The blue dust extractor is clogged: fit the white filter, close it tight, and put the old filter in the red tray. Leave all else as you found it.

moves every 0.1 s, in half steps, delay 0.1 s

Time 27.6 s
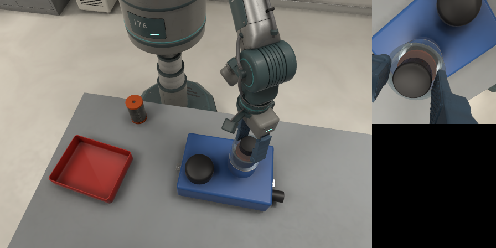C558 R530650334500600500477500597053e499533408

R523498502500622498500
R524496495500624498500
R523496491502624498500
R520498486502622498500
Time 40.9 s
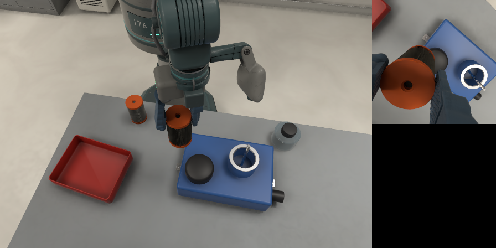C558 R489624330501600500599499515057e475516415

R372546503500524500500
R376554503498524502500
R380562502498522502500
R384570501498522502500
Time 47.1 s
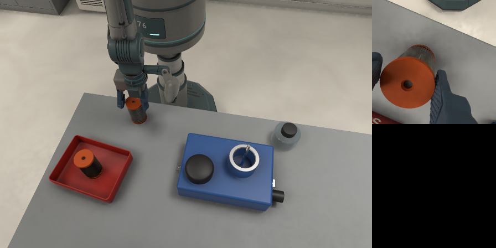C558 R456680380500600500600500491063e459524408

R498496502500500500460
R498498502500500500490
R498498502500500500490
R500498502500500500490
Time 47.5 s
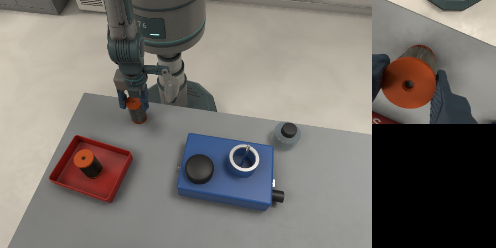C558 R456680380500600500600500491055e459524408

hold
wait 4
R498474502
R500448502498498500500
R509412496498496500500
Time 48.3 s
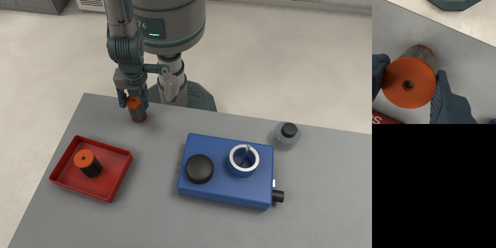C558 R456677380500600500600500491055e459523409

R520390490500492500500
R541380479502486500500
R559386468502482500500
R575398456502480500500
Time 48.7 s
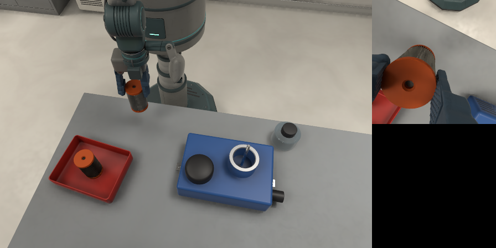C558 R464652376500600500600500500055e465506425

R587412448500480500500
R596428442500480498500
R604442438500480498500
R607452433500480498500
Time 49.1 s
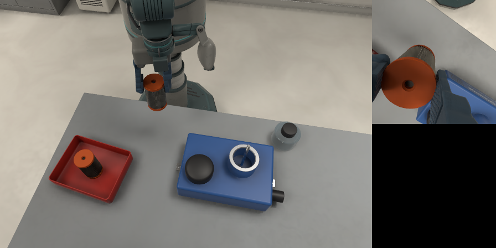C558 R484637364499600500599501514055e474503429

R609460433500480498500
R609468433500480498500
R609474433500480498500
R609480433500480498500
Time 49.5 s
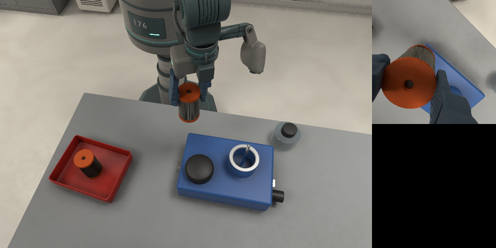C558 R507630350499600501596500528055e485509424

R611484433498482498500
R607488433498484498500
R601492437498486498500
R578496452
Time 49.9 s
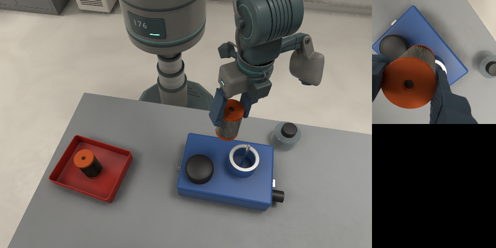C558 R530628336499600500592500539055e497522415

R552496467500496498500
R525496485
hold
hold
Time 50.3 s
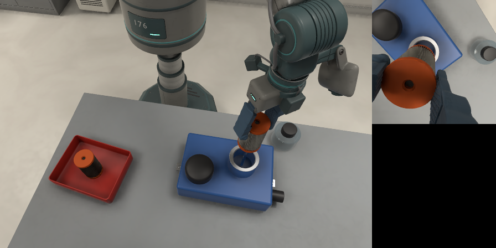C558 R537628331500600501591500541055e500528412

hold
R498496502
R498498502
R498506502
R498516500
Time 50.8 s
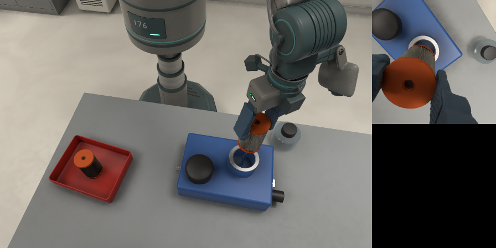C558 R537629331500600500591500541055e500529412

R498522500
R498526502
R498536502
R498548502498500500500
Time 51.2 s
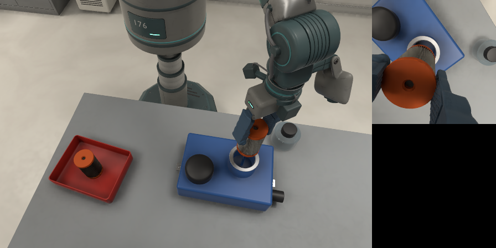C558 R537635330500600501591500541055e501532410

R499558504
R499560504
R499560504
R498558502
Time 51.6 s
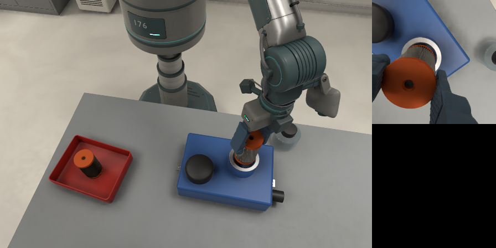C558 R537649330500600500591500541055e503537407

R498558502
R498552502
R499540504
R498526502
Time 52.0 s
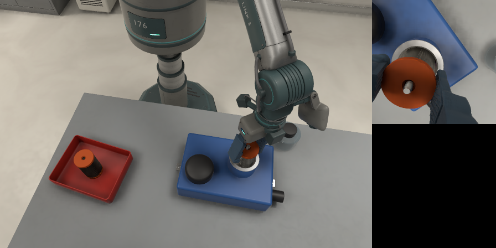C558 R537660330500600500591500541055e504544404

R499512504
hold
hold
R498500502500500500517
hold
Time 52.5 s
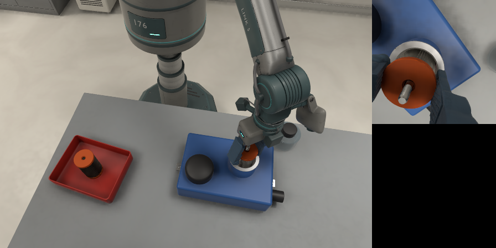C558 R537662331500600500591500541055e504545404

hold
hold
hold
hold
hold
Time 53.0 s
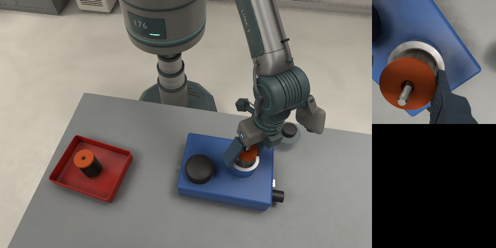C558 R537662331500600500591500541072e504545404

hold
R503476505
R506452507500498500490
R504422509500486500500
R501408516500470500500
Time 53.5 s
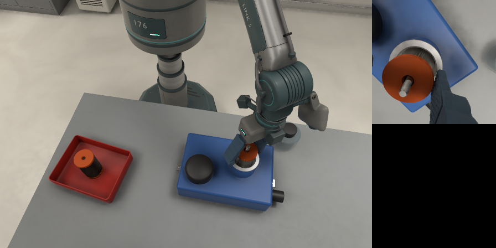C558 R538656331500600500591500542063e504539406

R514416528500456500500
R532442547500446500500
R556472566500434500500
R571492579500422502500
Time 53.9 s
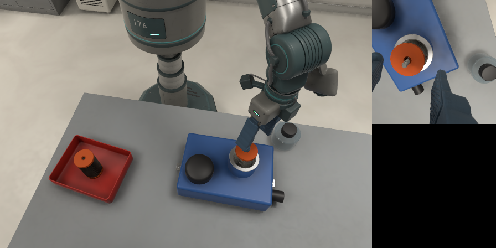C558 R542642338500600499571500570062e505529414

R574520583502416502500
R571542577502414500500
R559568568502414500500
R550582557500414500500
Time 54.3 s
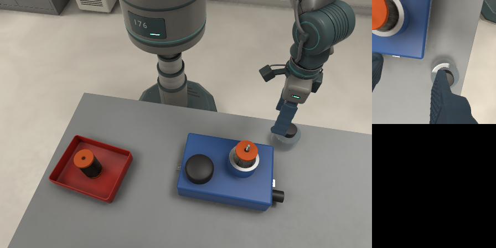C558 R558648354500600500517500599062e514529419

R540590547500422500500
R536586538500434498500
R526570527500458498500
R518548521500480500500
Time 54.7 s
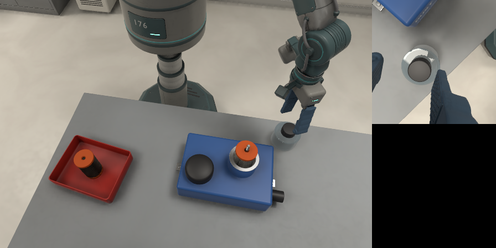C558 R566666363500600500465500594062e522538419

R510522510500494500500
hold
hold
hold
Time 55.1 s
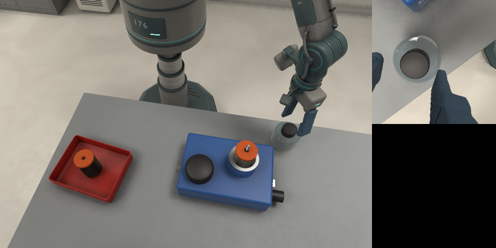C558 R568671364500600500460500592062e524540418

hold
R498520500
R498544498500500500495
R499554496
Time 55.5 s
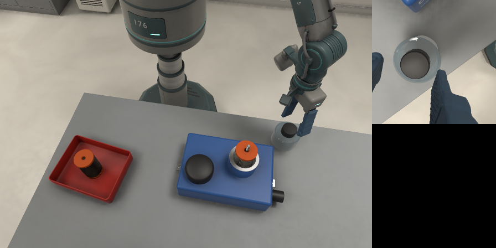C558 R568672364500600500460500592062e524541418

R501546494500500498488
R501526496
R502506498
R502496498498500500500
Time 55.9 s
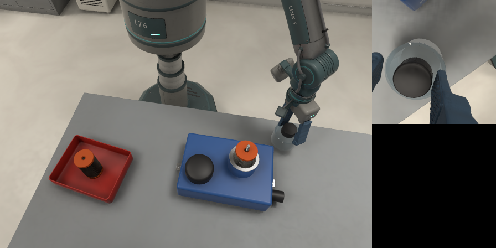C558 R568683363500600501460500592062e526549415

hold
hold
R498496502500500500460
R498496502500500500460
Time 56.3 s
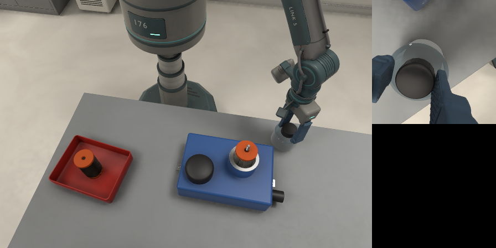C558 R568683362500600500460500592045e526550415

R498496502500500500490
R499496504500500500490
R499496504500500500490
hold
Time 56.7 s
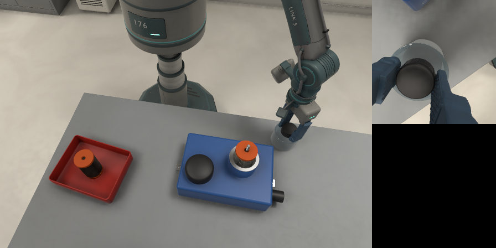C558 R568682362500600500460500592043e526550415

hold
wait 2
R498476502
R498452500500498500500
R496416499500488500500
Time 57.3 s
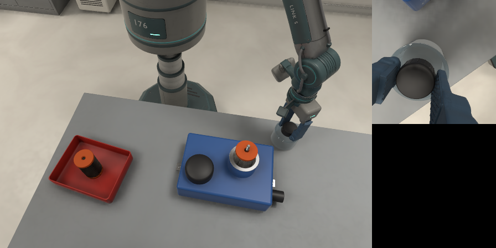C558 R568678362500600500460500592043e525547416

R489392498500478500500
R485376495500466500500
R480372490500456500500
R470374482500452500500
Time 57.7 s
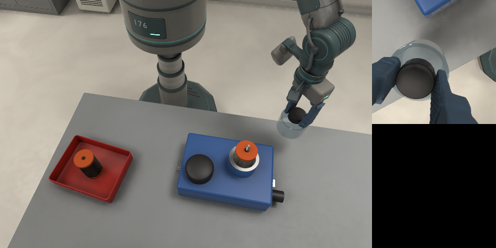C558 R566655361500600500440500580043e519531421

R462376473500452500500
R448388464500452502500
R433404452498452502500
R416436439498452500500
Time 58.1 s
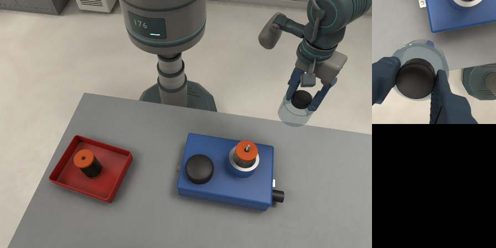C558 R556632353500600500416500554043e509521423

R404462430500454500500
R399486423500454502500
R401498422498456502500
R411518434498462500500
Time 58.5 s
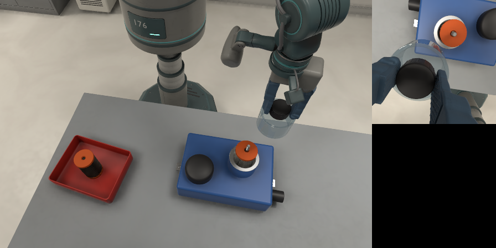C558 R536628337500600501403500523043e499523415

R426534448498472500500
R455544468498484500500
R481544487496492501500
R496526501
